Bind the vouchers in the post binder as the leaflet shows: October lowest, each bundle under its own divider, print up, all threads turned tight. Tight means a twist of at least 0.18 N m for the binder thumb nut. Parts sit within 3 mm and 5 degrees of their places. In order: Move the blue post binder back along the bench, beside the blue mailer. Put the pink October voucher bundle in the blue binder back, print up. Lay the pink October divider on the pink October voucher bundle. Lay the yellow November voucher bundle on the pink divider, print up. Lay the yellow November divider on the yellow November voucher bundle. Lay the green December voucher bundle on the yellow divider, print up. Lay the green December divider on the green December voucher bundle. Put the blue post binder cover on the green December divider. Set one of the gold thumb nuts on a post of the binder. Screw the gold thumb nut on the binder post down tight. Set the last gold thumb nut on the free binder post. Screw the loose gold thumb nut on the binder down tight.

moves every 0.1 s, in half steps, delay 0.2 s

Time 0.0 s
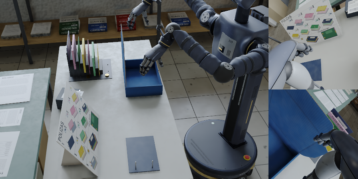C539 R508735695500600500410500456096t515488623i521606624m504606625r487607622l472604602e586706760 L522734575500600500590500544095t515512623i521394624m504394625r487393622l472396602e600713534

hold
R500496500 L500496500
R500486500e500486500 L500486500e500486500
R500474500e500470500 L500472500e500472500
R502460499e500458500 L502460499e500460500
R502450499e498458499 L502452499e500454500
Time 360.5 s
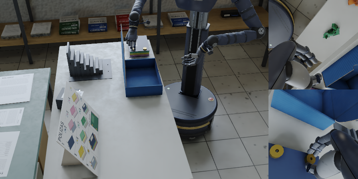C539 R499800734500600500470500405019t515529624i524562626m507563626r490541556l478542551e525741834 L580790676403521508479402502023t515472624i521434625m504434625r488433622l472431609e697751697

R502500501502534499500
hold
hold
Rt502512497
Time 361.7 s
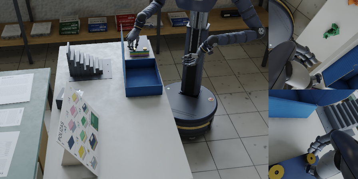C539 R499800735499600500439500421025t515526624i524566626m507567626r490543556l478542551e544752829 L580790676403521508479402502023t515472624i521434625m504434625r488433622l472431609e697751697

R500500500499410498500r500499506l500500504e324368493
R502498499499416498500l500500503
R501498498499420498500r500501503l500500502e366388437
R499500498499422498500r500500502e409430436
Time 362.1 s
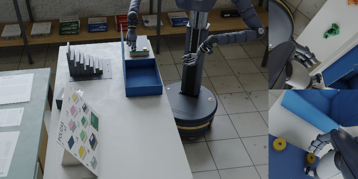C539 R499800735499600500509501400033t515523624i524571625m507571625r490540562l478540557e499721831 L580790677403521508479402502023t515472624i521434625m504434625r488433622l472431609e697751697

R498500499499420498500r500500502l500500501
R498498501499414498500l500500501
R500498500499408498500r500500501
R500498500499404498500
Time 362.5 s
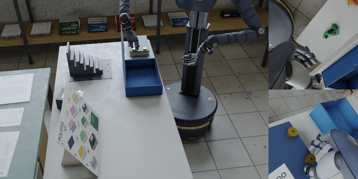C539 R499800735499600500557501418033t515523624i524571625m507571625r490540565l478540558e487712821 L580790676403521508479402502023t515472624i521434625m504434625r488433622l472431609e697751697

R500498500500402500500t500504500i500497500m500496500l501499501
R500500500500402500500t500505500m500495500
R500500500502410499500i500497500
R499500498502444499500t500504500i500497500m500495500
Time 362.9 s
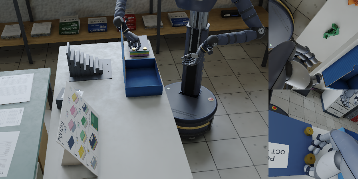C539 R499800735500600499596500473032t515523624i524571625m507570625r490540566l478540559e484721810 L580790677403521508479402502023t515472624i521434625m504434625r488433622l472431609e697751697

Rt500499500i500497500m500495500
R501500502501502502500t500499500i500497500m500495500
R501500502501506502500i500497501m499500500
R500500500500506500500i500497501
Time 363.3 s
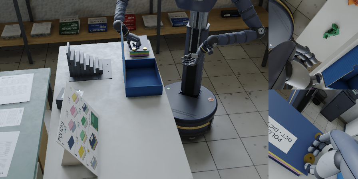C539 R499800735501600499599500516023t515527624i524567625m507564625r490540566l479539560e484728801 L580790676403521508479402502023t515472624i521434625m504434625r488433622l472431609e697751697

R500500500500512500500i500496500
R500500500500542500500i500494500
R501500502500576500500t500502500i500498500
R501500502500594500500t500506499i499497499m500497499r500500499l500500499
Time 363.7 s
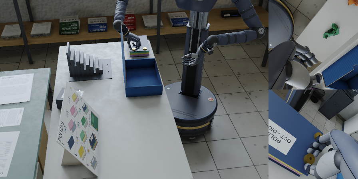C539 R499800735500600499599500510022t515526624i524563626m506564625r490540566l479539560e484727802 L580790676403521508479402502023t515472624i521434625m504434625r488433622l472431609e697751697

R500500500500598500500t501511498i498496498m500495499r500500497l500500497
R499500498498596501500t501513496i498494497m500493497l501500497e507442556
R498500499499596502500t502513496i499493497m500493497r500500497
R499500498498588501500i499493498m500493497r500500497l501501497e523476547
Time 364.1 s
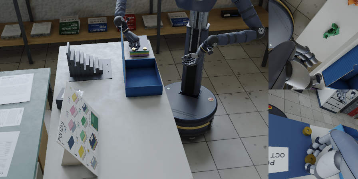C539 R499800735500600500586500449019t514528624i524561626m506564625r490540565l479539559e485717814 L580790677403521508479402502023t515472624i521434625m504434625r488433622l472431609e697751697

R501498498498580501500e564536564
R502498499500582500500r500500497l500500498e604584573
R500500500500586500500r500501497l500500498
R500500500501590502500e663628540
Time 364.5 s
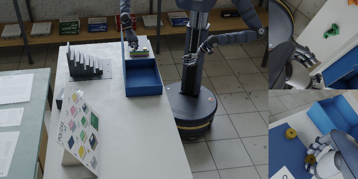C539 R499800735500600500538500407018t514529624i524560625m506563625r490540561l479540555e491714826 L580790676403521508479402502023t515472624i521434625m504434625r488433622l472431609e697751697

R500500500501594502500
R500500500501598502500m500492497r500501498l500501498
R500500500501598502500e670606441
R501498502502582499500
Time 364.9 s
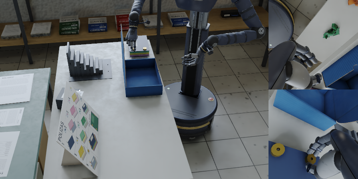C539 R499800735500600500473500404018t514529624i524561625m506564625r490541558l479540553e523739835 L580790676403521508479402502023t515472624i521434625m504434625r488433622l472431609e697751697

R501498502502546499500t502512497r499501499l500501499
R502500499
Rt502510498i499494498m499493497r500501499
Rt502508499i499496499m499494498r500501499
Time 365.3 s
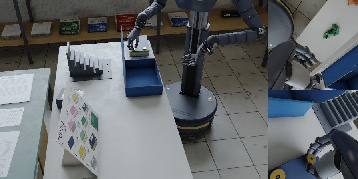C539 R499800735500600500425500433018t514529624i524561625m506564625r490542556l478541551e551755824 L580790676403521508479402502023t515472624i521434625m504434625r488433622l472431609e697751697

Rt501505499i499497499m500497499
R502498499500496500500t500501500i500499500m501499500r499500500
R501500502t500499500i500501500m501501500r500499501
R501500504500496500500t500498500i500502500m500502500
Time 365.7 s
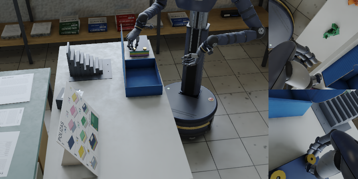C539 R499800735500600501426500433019t514529624i524561625m506564625r490543556l478542551e551756824 L580790676403521508479402502023t515472624i521434625m504434625r488433622l472431609e697751697

R501500504500480500500t500497499i500504499m500504499
R500500500500442500500t500495500i500508500m500506500r500500501l500499501
R498500501499410498500t500497500i500508500m500505500r500499504
R499500502499400498500i500505500m500503500l501498505e343402542
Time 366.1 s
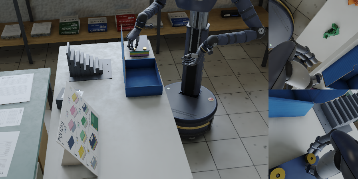C539 R499800735499600500431500428024t514526624i524564626m506567626r490542556l478542551e548753827 L580790676403521508479402502023t515472624i521434625m504434625r488433622l472431609e697751697

R498500501499400498500t501499500r500499507l501499504e361408509
R499498498499402498500l501498504e352400483
R499496496499404498500r500500504l500500504e354398459
R499498498499406498500r500500502l500500504e386428443
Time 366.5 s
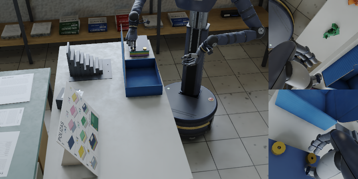C539 R499800736499600501502501400033t515523624i524571625m506571625r490540563l479539555e508729833 L580790677403521508479402502023t515472624i521434625m504434625r488433622l472431609e697751697

R498498499498404499500t500502500i500498500m500498500r500500502
R498500501499400498500t500504500i500495500m500495500
R500498500499400498500
R499496498499432498500t500504500i500495500m500495500
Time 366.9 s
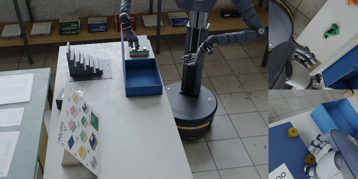C539 R499800735499600500559501419033t515523624i524571625m506571625r490540566l478539559e492719824 L580790676403521508479402502023t515472624i521434625m504434625r488433622l472431609e697751697

Rt500503500i500495500m500495500
R502500501500498500500t500498500i500495500m500495500
R502500501500504500500i500495500m500495500
R500500500500506500500i499495500m500498500
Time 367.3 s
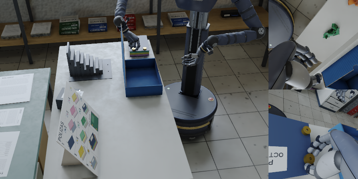C539 R499800735500600500590500456023t515527624i524564625m506565625r490540566l478539560e487722814 L580790676403521508479402502023t515472624i521434625m504434625r488433622l472431609e697751697

R499500498500508500500i499495500m500501500
R498500501500526500500t500505499i499498499m500497499r500500499
R498500501500552500500t501510498i499496498m500495498r500500497l501500497
R498500501500566500500t501513498i499495498m500494498e522484545
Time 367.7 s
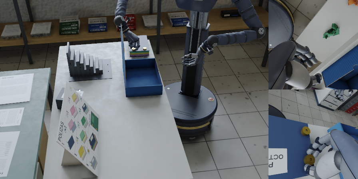C539 R499800735500600500588500452022t515524624i524560626m506562626r490540566l478539560e487721815 L580790676403521508479402502023t515472624i521434625m504434625r488433622l472431609e697751697

R500500500498570501500t501509498r500500497
R500500500498570501500r500500497l501500497
R500500500500570500500r500500497
R500500500500570500500t501509498i499494498m499493497r500500497e561532542
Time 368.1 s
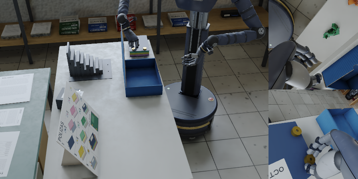C539 R499800735500600500559500420019t515527624i524561625m507562626r490540563l479539557e491718824 L580790677403521508479402502023t515472624i521434625m504434625r488433622l472431609e697751697

R500500500500570500500t501508498i499495498r500500497l500500498
R501500502500570500500m499494497l500500498
R501500502501570502500t501509498r500501497l500501498
R501500502501548502500t501511498i498494498m500492497
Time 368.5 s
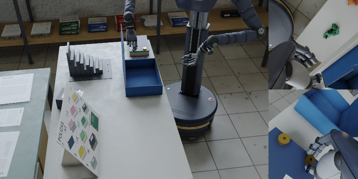C539 R499800735500600500512500401019t515527624i524560625m506562625r490540560l479539554e504724833 L580790676403521508479402502023t515472624i521434625m504434625r488433622l472431609e697751697

R501500502500520500500i498493498l500501499
Rt502511497r499501499l500501499
Rm500491496
Rt501510498i499494498m500492497
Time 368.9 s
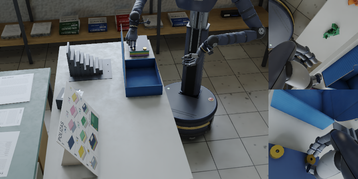C539 R499800735500600499477499403019t515528624i524561625m506563626r490541557l479540552e522737835 L580790676403521508479402502023t515472624i521434625m504434625r488433622l472431609e697751697

R500500500502498501500t500504499i500497499m500497499
R500500500502496501500t499499500i500501500m500501500r501499500
R501500502502494499500t499498500i500502500m500502500
R499502504502492499500t500497500i499503500m500503500e490494501
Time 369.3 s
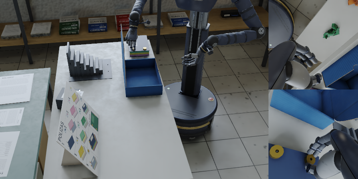C539 R499800735500600500478500403019t515528624i524561625m506562626r490542557l478541551e522738835 L580790676403521508479402502023t515472624i521434625m504434625r488433622l472431609e697751697

R499502502500464500500t500496500i500504500m500504500e457474496
R500502500500426500500t500496500i500508499m500507499r500499502l500500502e393428485
R498500501500406500500t500498500m500506499r499501505l500499503e359400464
R496500499499404498500i500504500m500503500r499500505l501497504e379418445
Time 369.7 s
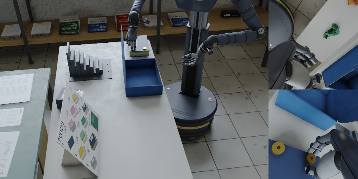C539 R499800736500600501490501400026t515524624i524565626m506566626r491541557l479541551e517735835 L580790677403521508479402502023t515472624i521434625m504434625r488433622l472431609e697751697

R498500499499402498500l500498505
R501498498500396500500r500500502
R502496499500392500500t500505500i500496500m500495500r500500504l500500504e459522427
R500496500501390498500t500504500i500495500m500495500
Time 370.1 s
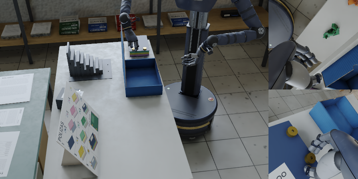C539 R498800736499600501557501418034t515522624i524571625m506571625r490540562l479539556e492719825 L580790676403521508479402502023t515472624i521434625m504434625r488433622l472431609e697751697

R500498500501408498500t500504500i500495500m500494500
R498498499499450498500t500503500i500495500m500495500
Rt500503500i500495500m500494500
R502500501502502499500t500503500i500497500m500494500
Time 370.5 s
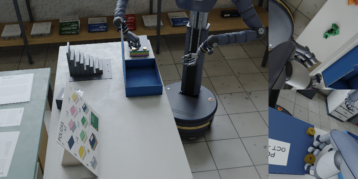C539 R498800735499600500598501479025t515526624i524566625m506566626r490540566l479538560e486725810 L580790676403521508479402502023t515472624i521434625m504434625r488433622l472431609e697751697

R501500502502506499500t501500500i500499500m500499499
R499500502500506500500t501507498i499498499m500497498r500500499l500501499
R498500501500516500500t502512497i499495498m500495497r500500497l501500497
R500500500500542500500t502514496i499493498m499493497l501501497
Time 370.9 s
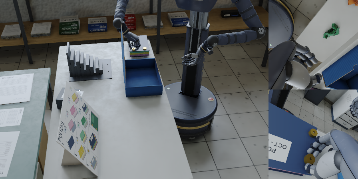C539 R499800735500600500599500483021t514527624i524563626m506562626r490540566l479539560e486726808 L580790677403521508479402502023t515472624i521434625m504434625r488433622l472431609e697751697

R501500502500564500500t502511497i499495498r500500497
R501500502500572500500r500500497l501501497
R502500499501572502500t502512497i499494498
R502500499499574502500r500500497l500500498
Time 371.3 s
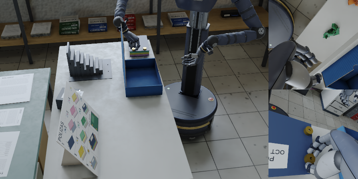C539 R498800735500600500590500457019t514529624i524563625m506563625r490540563l479539557e487722814 L580790676403521508479402502023t515472624i521434625m504434625r488433622l472431609e697751697

R500498500498574501500r500501497l500500498
R501498502498574501500l500500498e534496542
R502500501500574500500e554524546
R502500499500574500500r500501498l500501498
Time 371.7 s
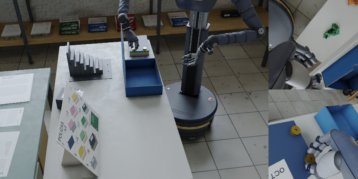C539 R498800736499600501555501416019t515529624i524563625m506563625r490541559l479540554e491716824 L580790676403521508479402502023t515472624i521434625m504434625r488433622l472431609e697751697

R502500499500574500500
R502498499501574502500e637604529
R502498499501574502500r499501499l500501499
R502500499501576502500
